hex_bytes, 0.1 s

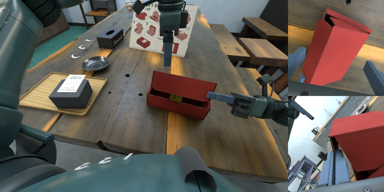R 221 285 272, -94 0 34, 28 58 76, 2. L 78 189 371, 9 100 -2, 16 0 99, 104. Base. Head 18 47. Camera 417, 0 73 69, 100 0 0

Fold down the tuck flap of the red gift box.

800800800800800800FFF7017EF86487286C8B00D2800800800800800
